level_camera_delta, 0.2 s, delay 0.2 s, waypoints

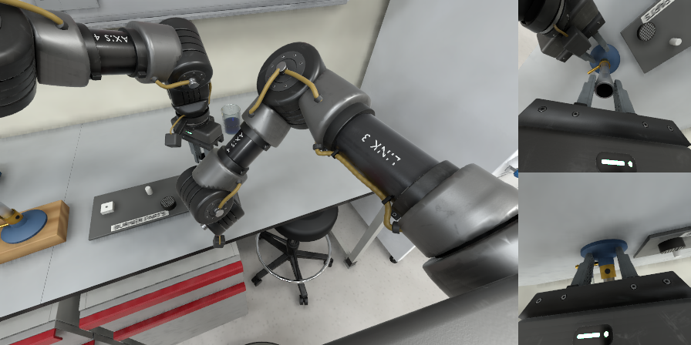R -130 550 402, -25 70 66, -93 0 -36, 40. L -140 422 433, 0 100 0, -86 0 52, 31. Camera 575, 0 73 68, 100 0 0

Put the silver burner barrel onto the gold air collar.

R500502501500500499500 L501502500500608501469
